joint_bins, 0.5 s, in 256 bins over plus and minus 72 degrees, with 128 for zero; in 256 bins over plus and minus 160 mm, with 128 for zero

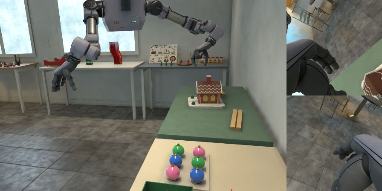R joints 40 5 57 -28 -106 119, 571 -423 1040, 17 -1 -99, -57 -82 -9, 96, tips 15 -12 123, 26 105 124, 5 106 125, -16 106 122, -40 102 103. L joints -5 66 107 105 -82 -107, 381 410 1072, 30 -13 -94, 41 91 1, 44, tips 15 -17 124, 23 -76 126, 5 -76 126, -11 -40 65, -27 -38 59. Torso joints 703. Base. Camera 1767 -333 1299, -93 24 -26, 26 96 -5

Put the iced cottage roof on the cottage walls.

128 128 128 128 128 128 255 128 128 128 128 128 128 128 128 128 128 128 128 128 128 128 126 127 143 124 133 141 118 128 128 128 128 128 128 128 128 128 128 128 128 128 128 128 128 128 128 128
